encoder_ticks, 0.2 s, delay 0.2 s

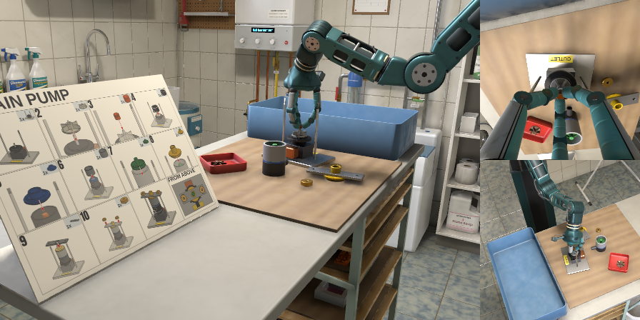R joints -26 30 84 -31 -87 -134, 552 165 110, 0 0 -100, -89 45 0, 8, tips 0 -11 152, 11 6 152, -11 6 152. Torso joints 811. Base. Camera -196 1160 371, 67 -68 -29, -71 -70 2
1756,2387,3007,1700,1056,528,8,0,-11,152,11,6,152,-11,6,152,811,0,0,2048

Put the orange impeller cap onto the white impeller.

1756,2383,2994,1699,1070,537,0,0,1,145,-9,-4,139,9,-4,139,811,0,0,2048
